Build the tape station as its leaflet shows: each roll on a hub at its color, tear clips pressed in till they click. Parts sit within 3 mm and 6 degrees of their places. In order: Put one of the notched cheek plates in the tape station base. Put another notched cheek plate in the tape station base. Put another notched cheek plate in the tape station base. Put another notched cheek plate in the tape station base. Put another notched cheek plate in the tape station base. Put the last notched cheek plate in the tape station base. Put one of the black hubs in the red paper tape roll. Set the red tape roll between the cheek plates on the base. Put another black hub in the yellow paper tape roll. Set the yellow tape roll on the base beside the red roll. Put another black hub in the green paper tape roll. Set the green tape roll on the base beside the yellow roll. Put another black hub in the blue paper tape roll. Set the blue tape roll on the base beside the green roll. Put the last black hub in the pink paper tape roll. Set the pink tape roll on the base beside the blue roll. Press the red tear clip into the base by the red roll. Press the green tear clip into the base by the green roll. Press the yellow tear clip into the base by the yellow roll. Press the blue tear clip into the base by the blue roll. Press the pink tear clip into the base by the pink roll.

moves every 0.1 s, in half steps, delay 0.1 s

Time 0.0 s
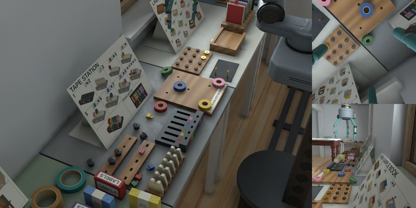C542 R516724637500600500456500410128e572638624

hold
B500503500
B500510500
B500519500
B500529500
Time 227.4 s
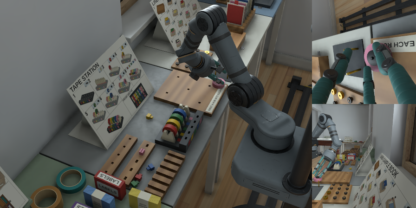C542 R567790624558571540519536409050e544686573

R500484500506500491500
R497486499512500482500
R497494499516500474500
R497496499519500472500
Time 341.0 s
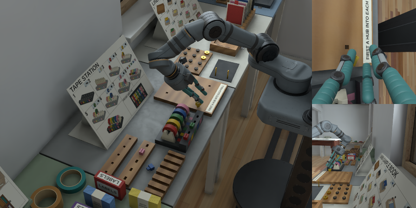C542 R542787585557580520571440537031e550698586

R499504498504476512500
R499508498501484509500
hold
hold
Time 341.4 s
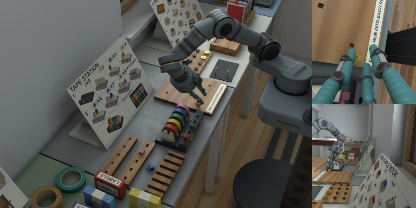C542 R542788584545584530569446547031e554696584

R500500500500500500500
hold
hold
R499506503
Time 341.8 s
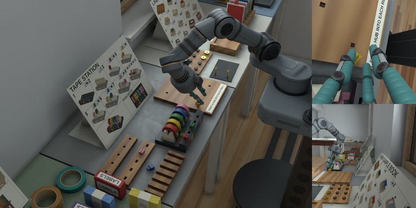C542 R542788584545584530569446547031e555696584

R500514507500498500500
R499518506
R498520501
R497516499
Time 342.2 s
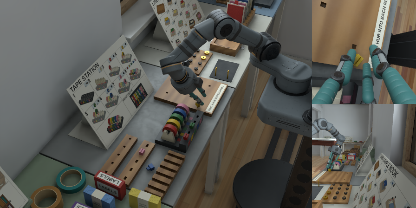C542 R542791585545584530569446548031e553698584

R497512499
R499506498
R499502498
hold
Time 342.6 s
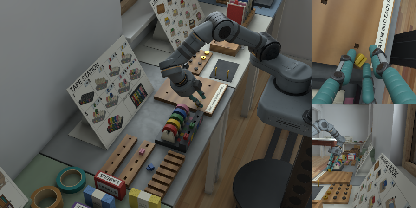C542 R541793585545584530569446548031e553699583

hold
R500500500501500502481
hold
R500500500500500500500
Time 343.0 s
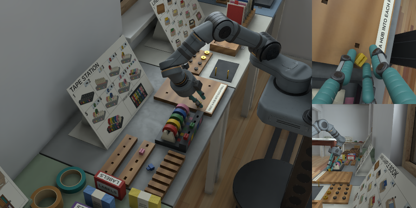C542 R541793585544584531569446548026e553699583

hold
hold
hold
hold
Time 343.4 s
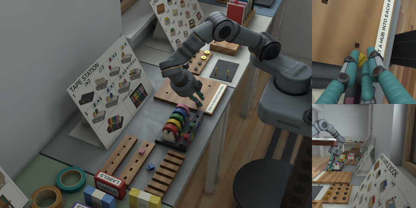C542 R541793585545584531569446548019e553699583

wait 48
R501480502500500500481
R500458500
R495440486500496500500
R493436469502490499500
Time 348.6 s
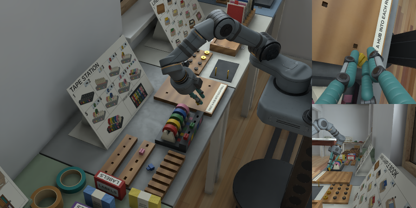C542 R541785584544585530569447549019e555694583

R483458441502480499500e501496453
R476486417502472499500
R471500406502468499500
R470502404502466499500
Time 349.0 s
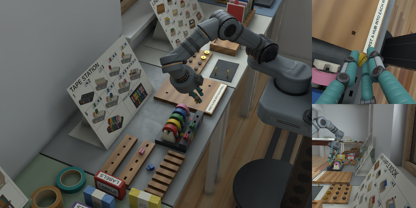C542 R537779571539584537560446559019e554695569

R474500406500468500500
R475502408498468501500
R472506410498468501500
R473510416500470500500
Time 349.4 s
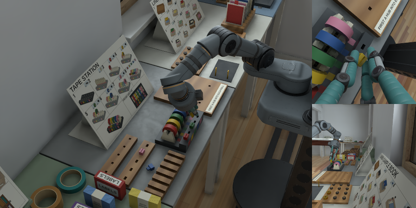C542 R531780550529584546543446572019e552700550

R483524444500480500500
R493532476499490503500
R497522495e502516499
Re501508504
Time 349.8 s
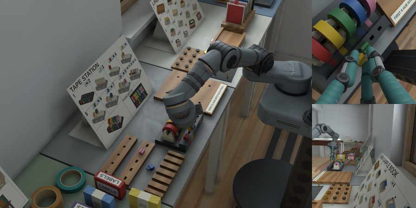C542 R528785540522584550534445576019e551705543

hold
R500500500
hold
hold
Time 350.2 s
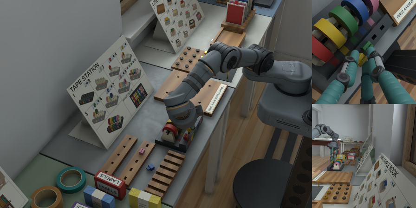C542 R528785540522584549534446577019e551705543

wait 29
R500502500499500498500
R500504500
R500506500499500498500
R500506500
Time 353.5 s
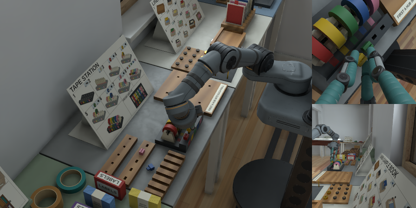C542 R528786540523584549534446577019e551705543

R498508501
R500510500
R500512500
R500510500
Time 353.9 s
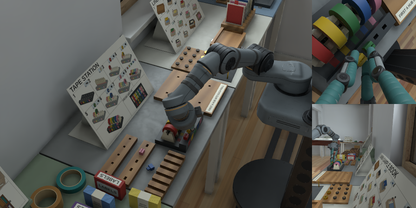C542 R528788540523584549534446577019e550706543

hold
hold
hold
hold
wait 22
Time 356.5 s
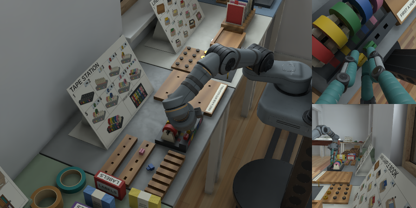C542 R528789540523584549534446577019e550707543

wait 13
R500506500500498500500
R500512500
R500518500
R500524500498500501500
R500524500
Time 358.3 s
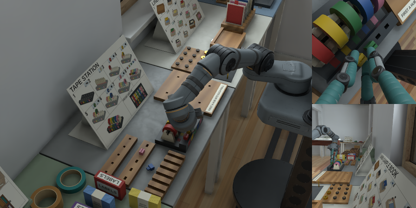C542 R528789540522584549533446577019e550707543

R500522500
R500514500
R500506500
R500500500
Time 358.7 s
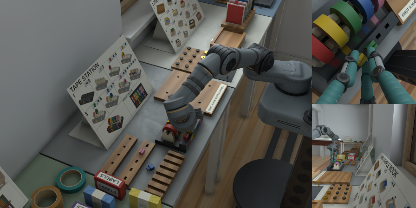C542 R528789540522585549534447578019e551707543

R500496500
hold
R500494500
hold
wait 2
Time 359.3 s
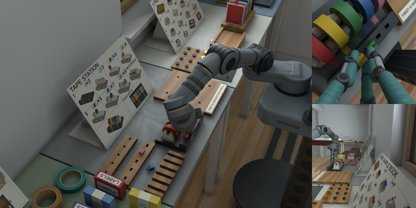C542 R528789540522585548533447578019e551707543

hold
hold
hold
hold
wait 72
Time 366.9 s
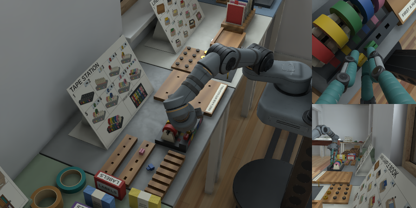C542 R528789540522585548533447578019e551706543

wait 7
R500496500500500500510
R501498502500500500508
hold
R501498502502500499508
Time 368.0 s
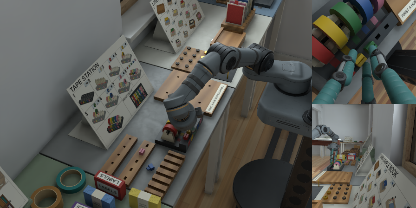C542 R528789540522585548533447578027e551706543

R502480499
R499460496498500501500
R491450487493504505500
R478452479490510510500
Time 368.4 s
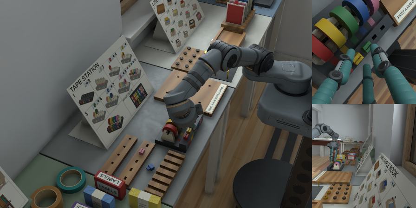C542 R527781539521586546535449579035e552702544

R466472468485516513500
R459492458483520517500e487512506
R456502455481522518500
R456504455478520518500
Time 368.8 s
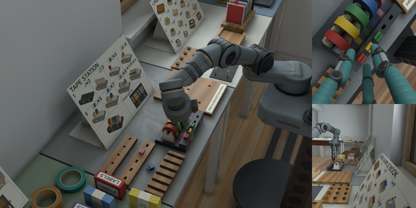C542 R518778530516593532552464578035e550702546

R455502453478520518500
R455502453479522519500
R455502453478520520500
R454500454478520520500
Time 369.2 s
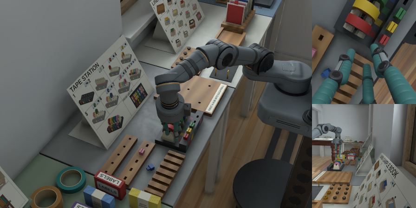C542 R509778520507599515567484573035e548705547

R454500454478520520500
R452504453478520520500
R454510452477522519500e498528511
R456522455478520518500e497540509
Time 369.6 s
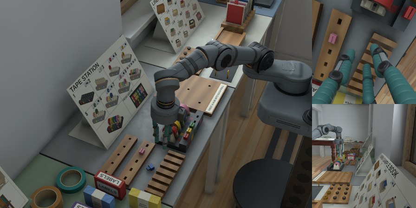C542 R498779510494600500579505562035e548709549

R463552465481516515500e502546513
R475576474486512512500e504556512
R487572485493506507500
R495552493
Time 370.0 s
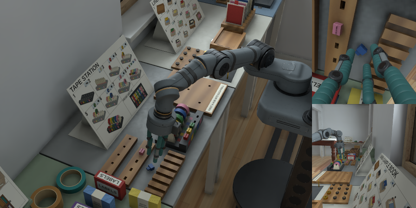C542 R493792504485599492583517553035e547719550

R500528500
hold
R500500500
hold
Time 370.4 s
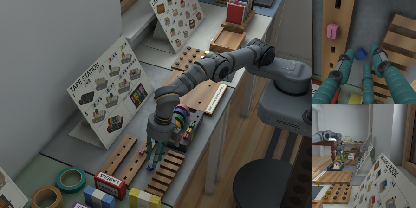C542 R493796504485598491583518553035e548721550

hold
hold
R500508500499500498500
R500514500
R500518500499498498500
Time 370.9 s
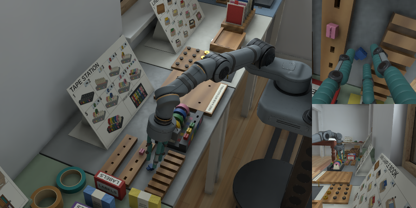C542 R493797504485598491583518553035e547722550

R500518500
R497516499
R496510498
hold
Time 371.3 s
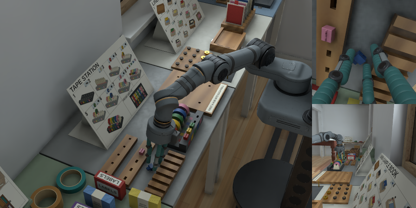C542 R492800504486598490583517554035e547724550

hold
R500500500500500500484
hold
hold
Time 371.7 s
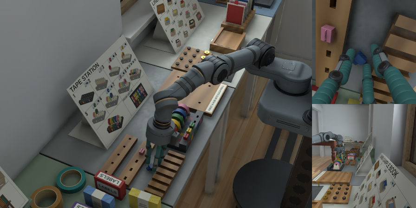C542 R492801503486598490583517554028e546724550

hold
hold
hold
hold
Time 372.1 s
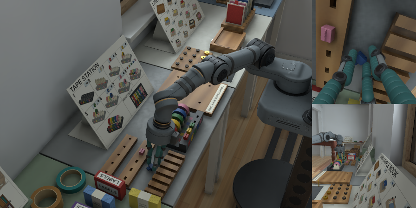C542 R492801503486598490583517554026e546724550

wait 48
R500478500500500500474
R501450502
R501422502
R502408503
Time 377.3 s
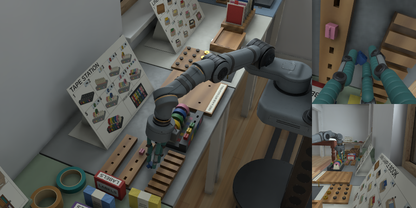C542 R492793504486598490583518554026e547718551

R510406515509494499500
R519418528518488497500
R529450538525484495500
R532482546529482492500
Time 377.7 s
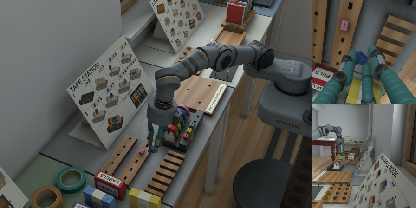C542 R495774508487599496579513560026e549706549

R533498550531480493500e511484485
R535500551531478493500e511490485
R537500550531478493500
R535500551531480493500
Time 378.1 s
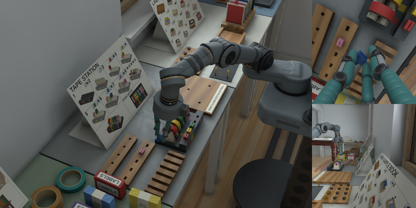C542 R502773519490598516569495572026e552702547

R534500549531480493500
R534500549531478493500
R534500549531478493500
R534500549531480493500
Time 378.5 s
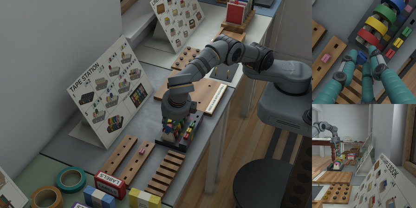C542 R511773531490592539554472579026e557698546

R534500549531480493500
R534498549531478493500
R534498549530478494500
R531498549530480494500
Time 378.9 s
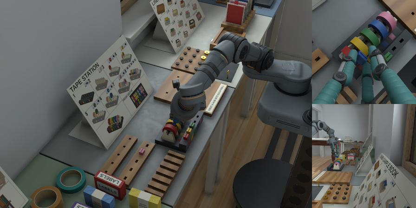C542 R517772540487583555541454579026e562696545

R533498550531480493500e522502497
R533498548531480493500
R534498549531480493500
R533498548530478494500
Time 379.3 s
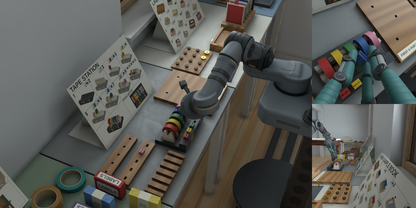C542 R524772551480569569527436572026e568695545

R530498547530480494500
R532498546529480492500
R532498546529480492500
R532496546530480494500
